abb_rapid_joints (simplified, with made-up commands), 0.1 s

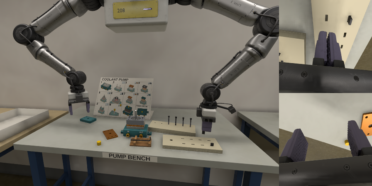R joints 18 62 -98 118 12 -56 52, 119 -301 990, 0 0 -100, -57 82 0, 72. L joints 38 56 -123 104 14 -42 -4, 151 338 938, 0 0 -100, 98 -19 0, 3. Torso joints 708. Base. Camera 817 111 1240, -97 -13 -21, -13 99 -1
T_ROB_R: MoveAbsJ [17.8,62.2,-98.3,118.0,12.4,-55.6,52.1], v10, fine, tool0;
T_ROB_R: g_MoveTo 71.8;
T_ROB_L: MoveAbsJ [38.0,56.2,-122.9,104.4,14.0,-41.9,-3.8], v10, fine, tool0;
T_ROB_L: g_MoveTo 2.7;
Set_torso [708.2];
Set_base [0.0,0.0,0.0];

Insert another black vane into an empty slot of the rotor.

T_ROB_L: MoveAbsJ [39.4,52.3,-124.6,109.0,13.6,-48.6,-9.0], v300, fine, tool0;
T_ROB_L: g_MoveTo 0.0;
Set_base [0.0,0.1,0.0];
